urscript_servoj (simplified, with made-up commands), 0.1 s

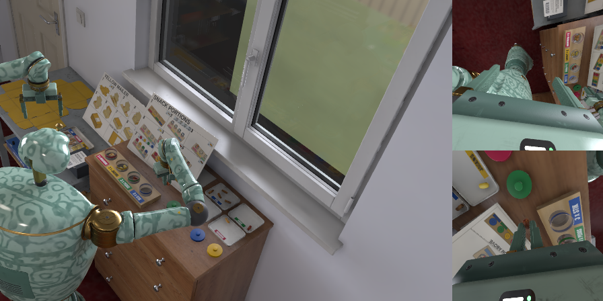R joints 94 55 -72 107 -136 124 139, 490 -279 1051, 11 2 -99, -74 67 -7, 11. L joints 160 36 -103 96 -92 140 -133, 339 175 1331, 0 0 -100, 61 -79 0, 110. Torso joints 311. Base. Camera -742 -743 2404, 74 15 -65, 32 -93 16
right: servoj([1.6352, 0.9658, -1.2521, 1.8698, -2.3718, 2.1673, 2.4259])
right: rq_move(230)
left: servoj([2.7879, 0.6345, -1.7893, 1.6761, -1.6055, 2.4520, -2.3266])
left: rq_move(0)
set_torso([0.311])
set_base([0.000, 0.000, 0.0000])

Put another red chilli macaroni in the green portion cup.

right: servoj([1.6688, 0.7781, -1.2943, 1.8071, -2.3735, 2.2165, 2.4166])
right: rq_move(236)
left: servoj([2.7876, 0.6353, -1.7887, 1.6765, -1.6048, 2.4516, -2.3259])
